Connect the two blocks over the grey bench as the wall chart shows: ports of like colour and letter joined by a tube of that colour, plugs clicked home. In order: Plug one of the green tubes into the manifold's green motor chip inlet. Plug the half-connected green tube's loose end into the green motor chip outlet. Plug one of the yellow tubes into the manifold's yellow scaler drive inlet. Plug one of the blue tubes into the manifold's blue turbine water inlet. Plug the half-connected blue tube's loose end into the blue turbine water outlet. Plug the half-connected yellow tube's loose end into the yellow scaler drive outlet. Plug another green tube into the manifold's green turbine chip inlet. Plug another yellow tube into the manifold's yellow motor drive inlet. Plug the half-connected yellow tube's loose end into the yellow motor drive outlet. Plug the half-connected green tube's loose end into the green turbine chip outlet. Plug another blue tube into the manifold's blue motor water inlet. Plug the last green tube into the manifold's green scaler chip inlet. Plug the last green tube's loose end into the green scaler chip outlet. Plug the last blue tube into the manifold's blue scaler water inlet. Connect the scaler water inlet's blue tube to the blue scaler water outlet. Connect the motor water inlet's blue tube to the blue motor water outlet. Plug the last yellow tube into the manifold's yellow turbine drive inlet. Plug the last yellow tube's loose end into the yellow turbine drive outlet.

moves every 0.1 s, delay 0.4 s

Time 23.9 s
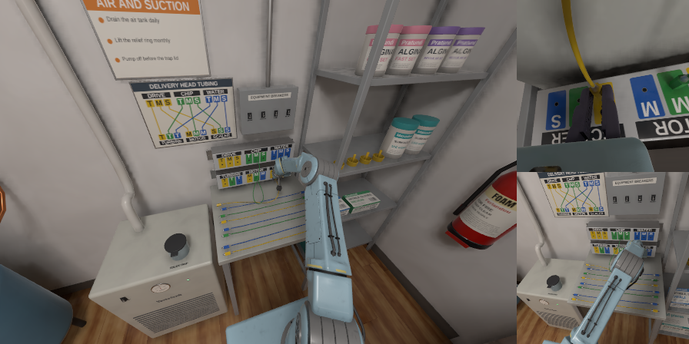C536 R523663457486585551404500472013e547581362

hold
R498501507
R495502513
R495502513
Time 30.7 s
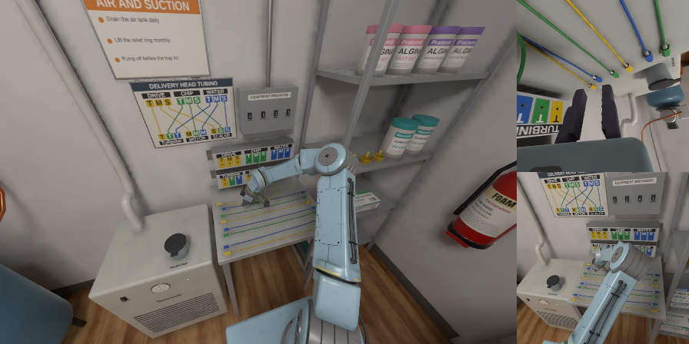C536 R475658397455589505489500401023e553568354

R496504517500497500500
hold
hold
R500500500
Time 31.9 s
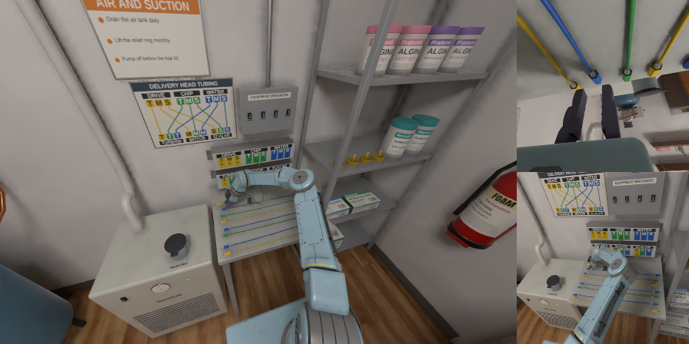C536 R454673407449585485527500404023e539600368

hold
hold
R500498500
R500485500
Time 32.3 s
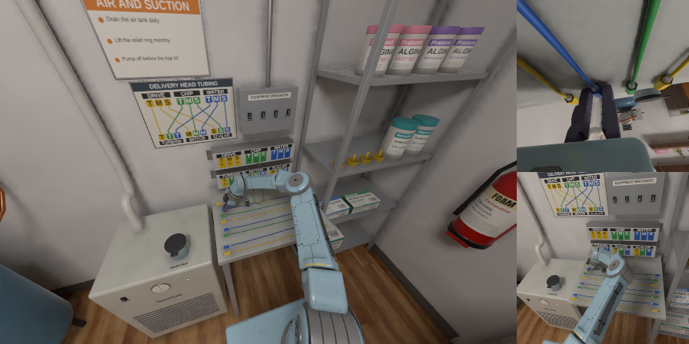C536 R452677407449585485528500404014e537603368

R501469501500503500500
R506464503500512498500
R512467505501521496500
R516471506500528494500
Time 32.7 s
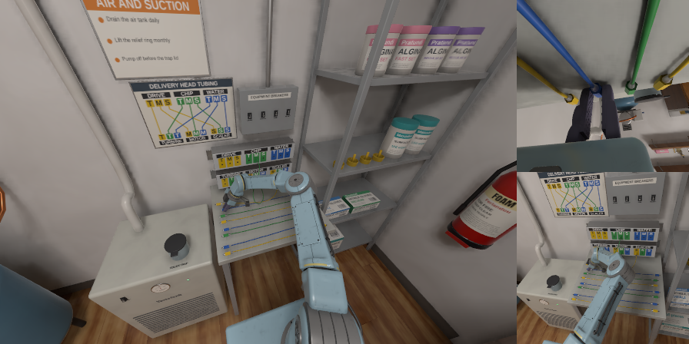C536 R452677407449585485528500404013e537603368

R517473507500531493500
R517475508499532493500
R518476508498532494500
R518477509498532494500e484463479
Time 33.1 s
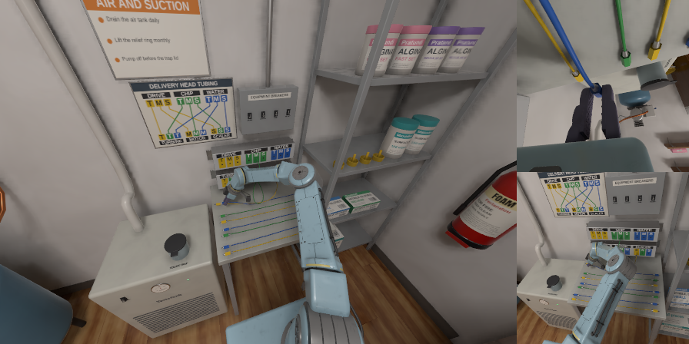C536 R454664408450586494512500401013e540589365

R517479511498532495500e481470481
R516489516498532497500
R514500523500532500500
R511517531504531503500
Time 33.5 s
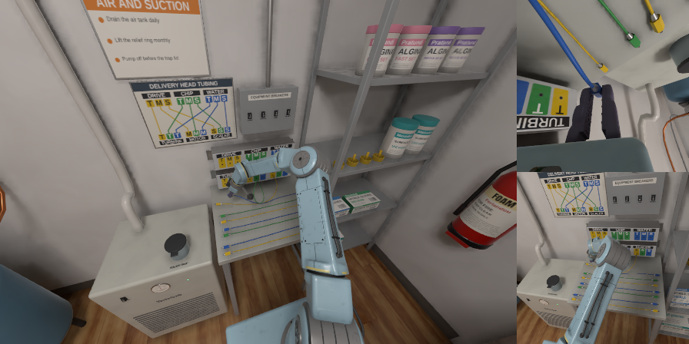C536 R463651412462591517459500409013e534564354

R509529537508531505500
R506534540509527505500
R502530539509522503500
R498522535506513502500
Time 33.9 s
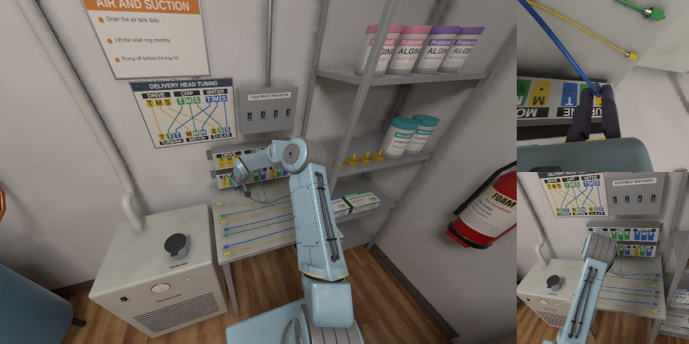C536 R469647418474592529425500433013e528559350

R494511528503505501500
R498505517
R498502505
hold
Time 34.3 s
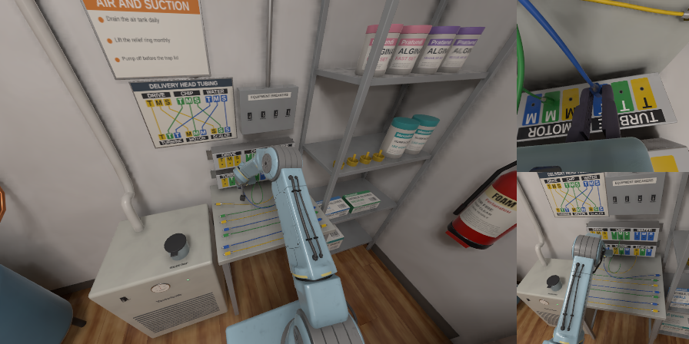C536 R472660434484586548405500468013e512567353

hold
hold
hold
hold
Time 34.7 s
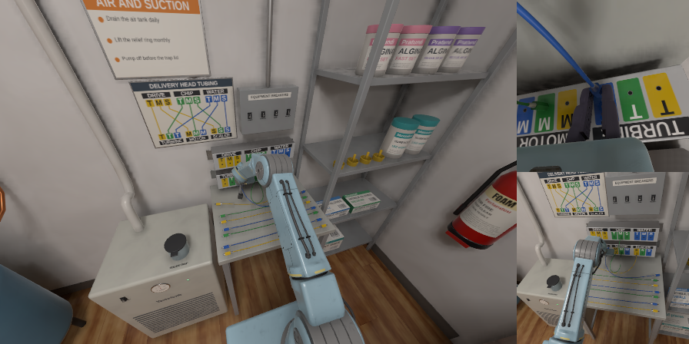C536 R471663442485585551404500472013e510574357

hold
hold
R498499506
R496499511
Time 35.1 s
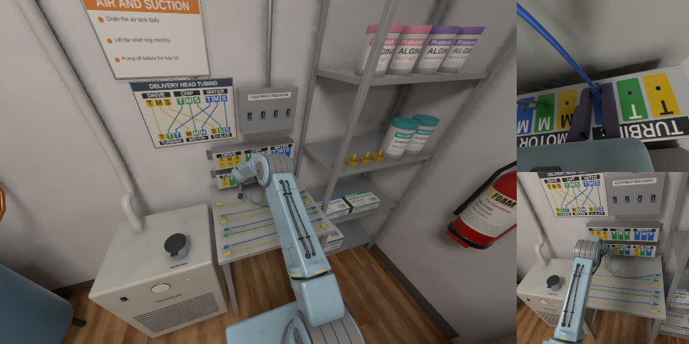C536 R471663442485585551404500472013e509574357

R496500512
R497500511
R496499512
R496500514
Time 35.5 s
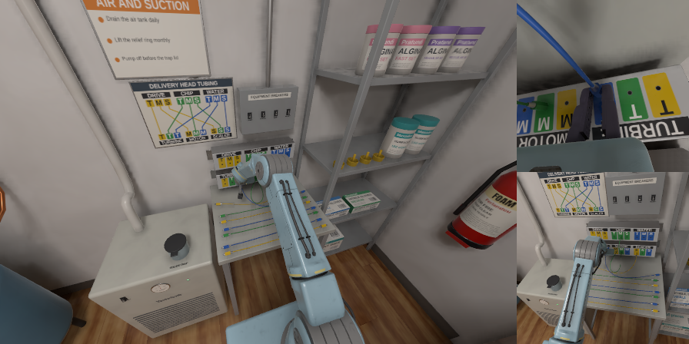C536 R470662443485585551404500472013e509575357

R496500512
hold
hold
R499500504
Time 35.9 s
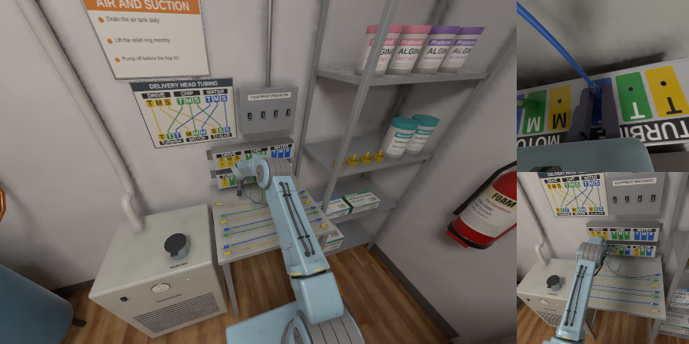C536 R469662448486586550404500473013e509581360

R499500501502499500510
R500500501502500500509
hold
R500500500
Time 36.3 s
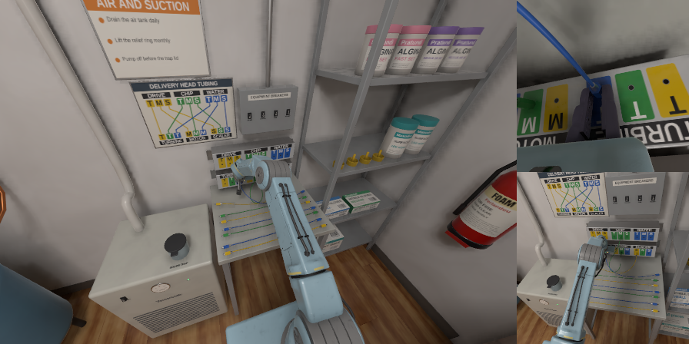C536 R468662449486586549404500473013e509581360

R501498498
R501487490
R503475479499500500500
R508473462496499499500
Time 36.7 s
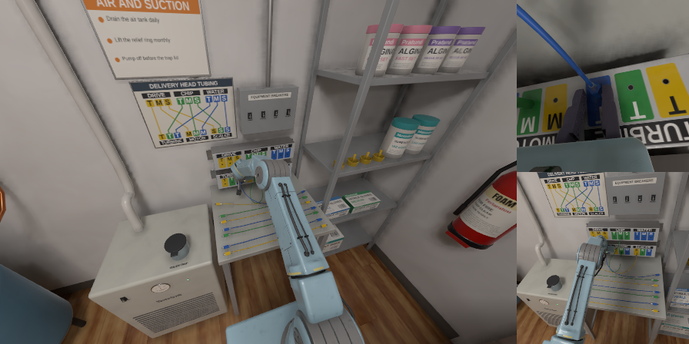C536 R468662449486585551404500473023e509581360

R514478449492499498500
R517480441490500497500e517454473
R518481437489500497500
R519482437489500496500
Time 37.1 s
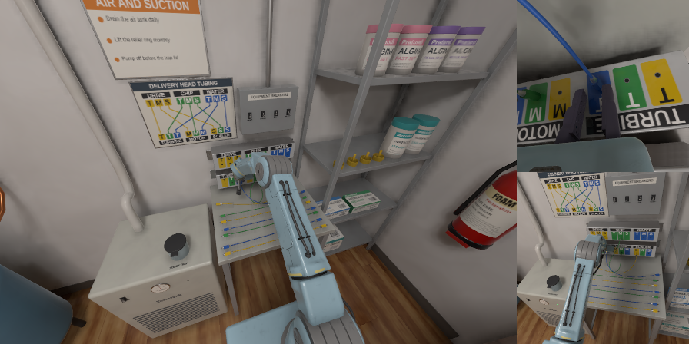C536 R469655443486585550404500473023e511568354

R521482439490501497500
R534488450492507498500
R548496467494514499500
R556507492499521499500
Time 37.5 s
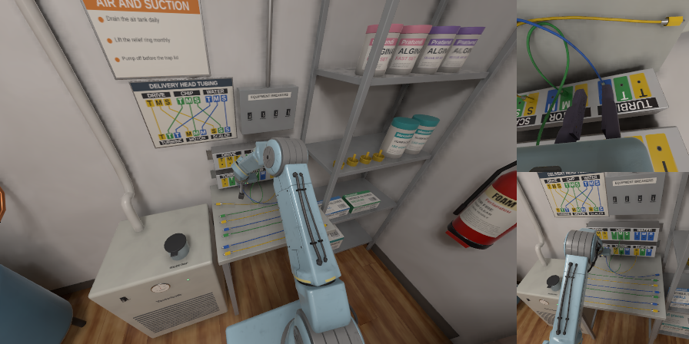C536 R476648421488591540404500473023e516553345

R560515514503525500500
R561519525505526500500
R562519527505527499500
R560519527506526498500
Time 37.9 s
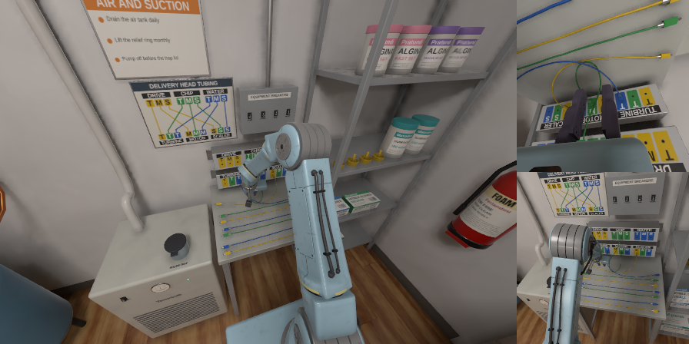C536 R490643400495595530401500483023e522540332

R560519528506526497500
R561519527506527497500e495525524
R560518527506526496500e498528525
R562519527505526495500
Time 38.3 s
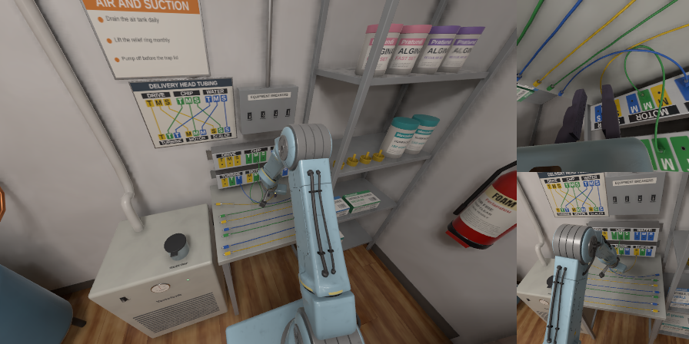C536 R516650408507593536402500521023e522543336

R558519528505526496500
R547518534504525496500
R532517541503521496500
R513515540501515498500
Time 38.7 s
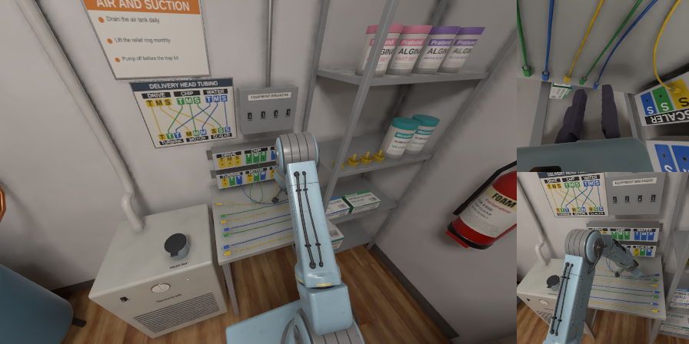C536 R542658419526589537418500557023e521553346

R499510534501509499500
R494505520501504500500
R496502507500501500500
hold
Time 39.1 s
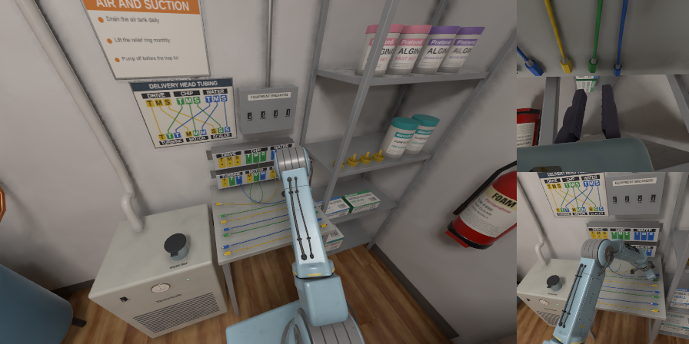C536 R563666435544585529445500584023e524576360

hold
R504510504500499500500
R508519507500498500500
R509522506500498500500
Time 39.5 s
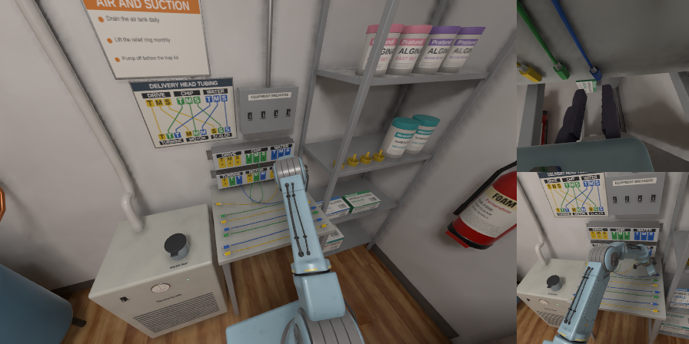C536 R562668443546585526450500587023e523581362

R505516503500499500478
R502508502
hold
R500500500
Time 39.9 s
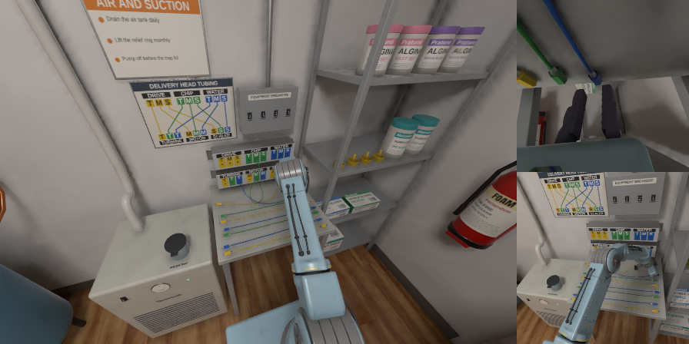C536 R564673444545585527449500586023e526587364

hold
hold
R499498499
R496485497500499500500
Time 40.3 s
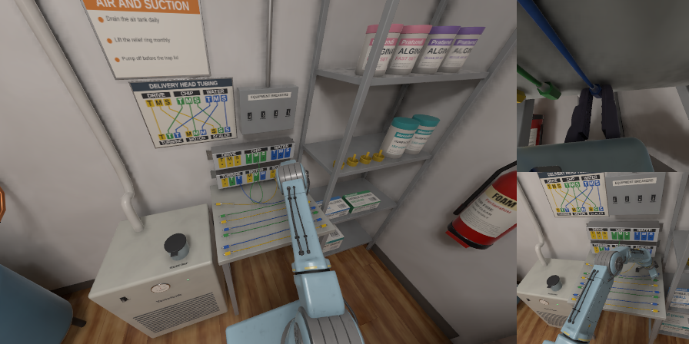C536 R565676445545585527448500586014e526589365

R491469496500497500500
R485457494498490503500
R480454493496482506500
R477450493494475507500
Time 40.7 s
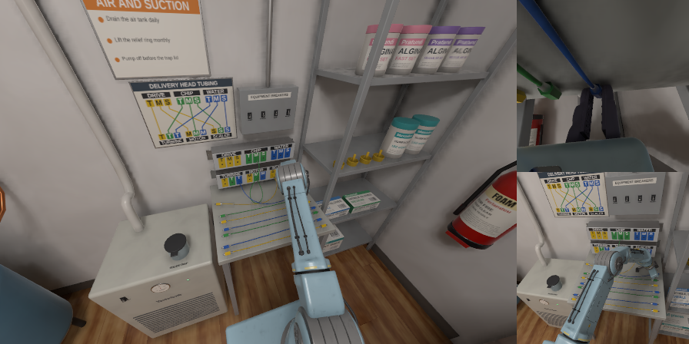C536 R565676445545585527448500586013e526589365

R473449493493471507500
R471451496494469505500
R470457500496468503500
R467466506500468500500
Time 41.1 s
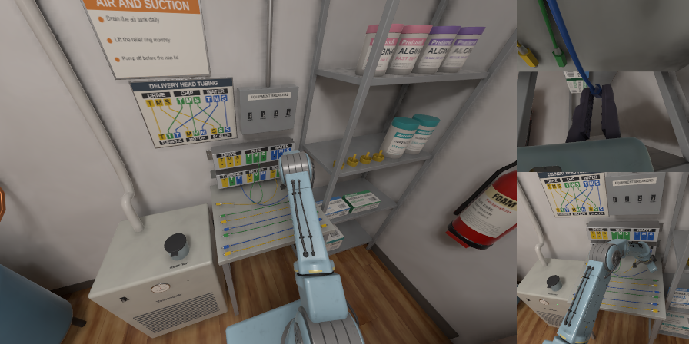C536 R559660442537587531436500577013e528573359

R467473511504468499500
R466479514507468500500
R468482516509469501500
R469484518509472501500
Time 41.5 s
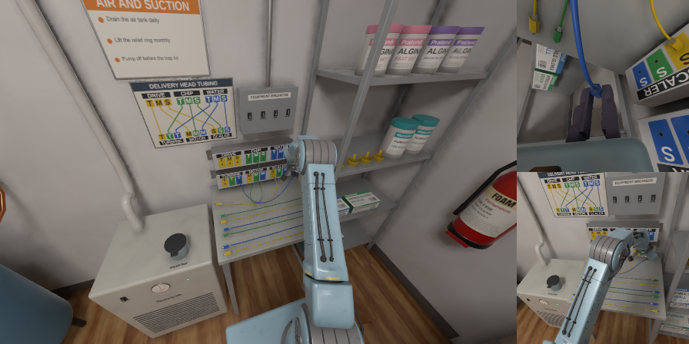C536 R547640441516592535409500542013e538558350

R473488520508477501500e516514509
R480496524505485501500
R489501525
R493503516
